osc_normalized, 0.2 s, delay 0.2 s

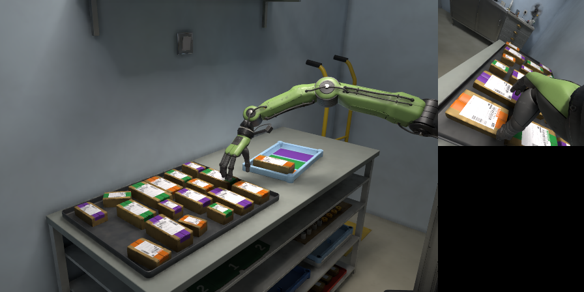R 459 -661 853, -1 7 -100, 100 0 -1, 87, tips 15 -5 124, 21 98 126, 4 98 126, -13 98 122. Base. Camera 1435 236 1438, -66 -67 -34, -72 69 2

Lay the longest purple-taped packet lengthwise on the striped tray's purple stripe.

[-0.007, -0.005, 0.001, 0.000, 0.000, 0.000, -0.82, 0.000, 0.000, 0.000, 0.000, 0.000, 0.000, 0.000, 0.000, 0.000, 0.000, 0.000, 0.000, 0.036, 0.000, 0.035]
